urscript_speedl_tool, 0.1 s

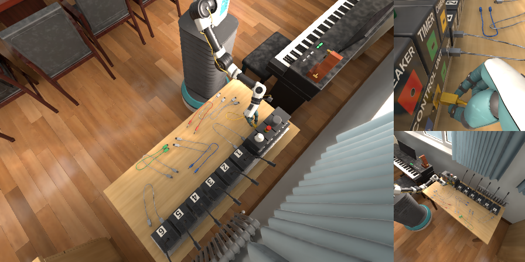R 374 1149 475, 35 78 -52, -84 1 -55, 4, tips 16 35 124, 15 62 126, 7 45 63, -10 43 56, -22 41 51. Base. Camera 1199, 0 94 35, 100 0 0

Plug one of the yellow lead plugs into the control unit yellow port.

speedl(in_tool([-0.003, 0.008, 0.007, 0.10, -0.04, -0.13]), a=5)
rq_move(255)
set_thumb([0.011, 0.051, -0.020])
set_index([0.010, -0.051, -0.020])
set_middle([0.000, 0.000, 0.000])
set_ring([0.000, 0.000, 0.000])
set_little([0.000, 0.000, 0.000])
set_base([0.000, 0.000, 0.00])
